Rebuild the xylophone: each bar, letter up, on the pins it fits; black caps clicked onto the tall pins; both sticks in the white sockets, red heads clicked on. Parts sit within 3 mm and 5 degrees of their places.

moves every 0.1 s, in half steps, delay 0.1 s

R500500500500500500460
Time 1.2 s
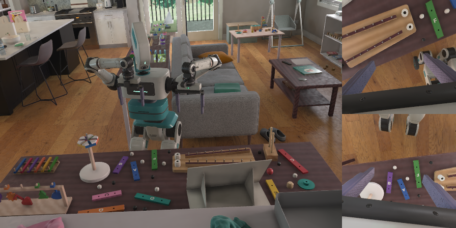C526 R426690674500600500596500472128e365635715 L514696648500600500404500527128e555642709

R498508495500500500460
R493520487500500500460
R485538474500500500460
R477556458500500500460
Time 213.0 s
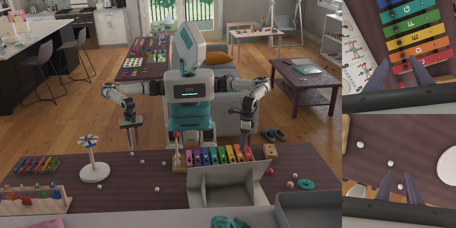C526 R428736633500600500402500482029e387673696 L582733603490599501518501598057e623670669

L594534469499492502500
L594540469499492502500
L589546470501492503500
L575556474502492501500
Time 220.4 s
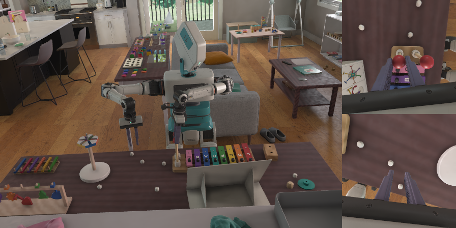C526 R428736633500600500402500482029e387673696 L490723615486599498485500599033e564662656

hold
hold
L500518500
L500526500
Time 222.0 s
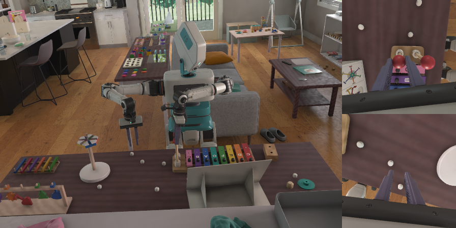C526 R428736633500600500402500482029e387673696 L490724615486599498485500599033e563662657

L500502500500500500517
hold
hold
hold
hold
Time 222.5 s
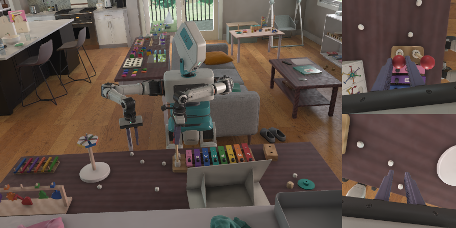C526 R428736633500600500402500482029e387673696 L490724615486599498485500599033e563662657

hold
L499498502
L499488502
L500474500
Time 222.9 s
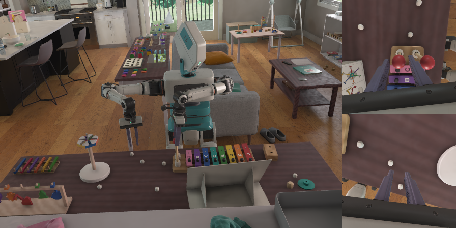C526 R428736633500600500402500482029e387673696 L490724615486599498485500599050e563662656

L502452501
L503432504
L510422515
L520424527e518454517
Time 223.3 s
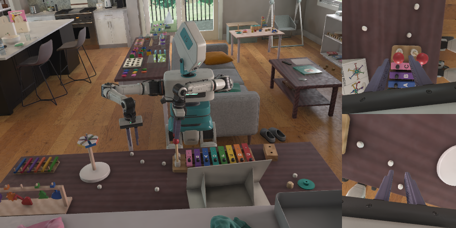C526 R428736633500600500402500482029e387673696 L491712616486599498485500599050e562658658

L529432536
L529444538
L523460528
L514476516
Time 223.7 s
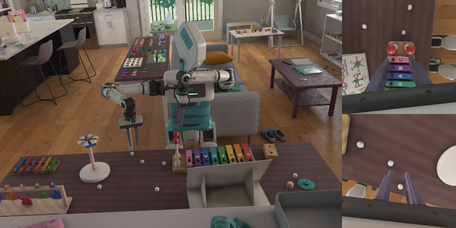C526 R428736633500600500402500482029e387673696 L497698623486599497485501599050e569649661

L506488510
hold
L500502500501500498500
hold
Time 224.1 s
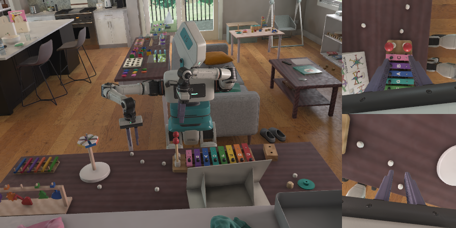C526 R428736633500600500402500482029e387673696 L498695625486599497485500599050e571647662

hold
L500500500
hold
hold
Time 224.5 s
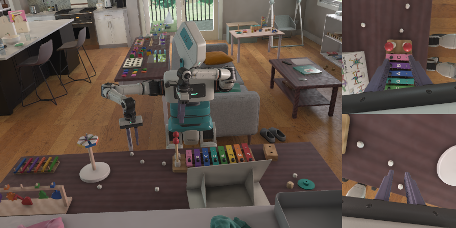C526 R428736633500600500402500482029e387673696 L498696625487599498485500599050e570647662

hold
hold
hold
hold
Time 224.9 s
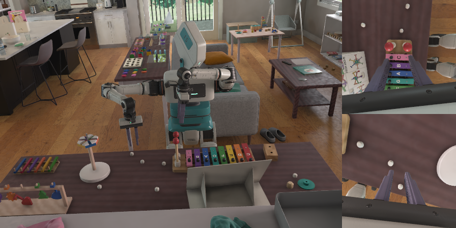C526 R428736633500600500402500482029e387673696 L498696625487599498485500599050e570647662

done
